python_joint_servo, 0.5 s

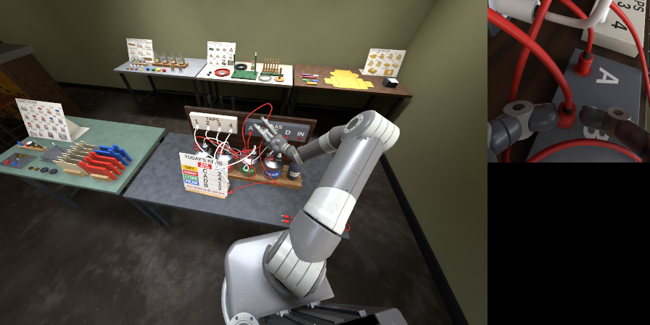R joints 52 57 27 106 -58 -61 14, 741 -117 1056, 86 48 -18, 3 30 95, 19, tips 0 -22 158, 30 122 159, 0 20 160, -30 123 158. Torso joints 864. Base. Camera 13 142 1729, 62 -12 -77, -19 -98 0
arm.servo_j([0.906, 0.988, 0.475, 1.859, -1.011, -1.058, 0.244])
arm.gripper.move(0.019)
arm.move_thumb(0.000, -0.022, 0.158)
arm.move_index(0.030, 0.122, 0.159)
arm.move_middle(0.000, 0.020, 0.160)
arm.move_ring(-0.030, 0.123, 0.158)
torso.move(0.864)
base.move(0.000, 0.000, 0.000)

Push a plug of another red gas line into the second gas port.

arm.servo_j([0.916, 0.994, 0.482, 1.877, -1.013, -1.089, 0.230])
arm.move_thumb(0.000, -0.023, 0.158)
arm.move_index(0.030, 0.125, 0.157)
arm.move_ring(-0.030, 0.125, 0.157)
